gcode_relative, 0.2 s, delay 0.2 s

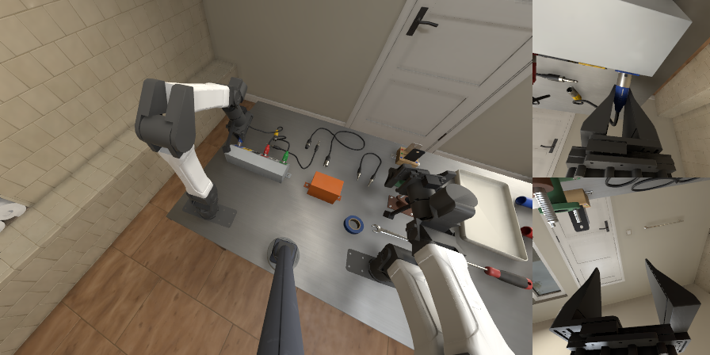R 344 -297 145, 99 7 -10, -8 100 -4, 75. L 382 303 56, 37 -4 -93, 10 99 0, 18. Camera -96 22 630, 49 17 -85, 33 -94 0

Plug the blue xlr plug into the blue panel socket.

T2 G91 G1 X-2.0 Y0.2 Z-2.4 A0.1 B0.2 C0.0 S8.2
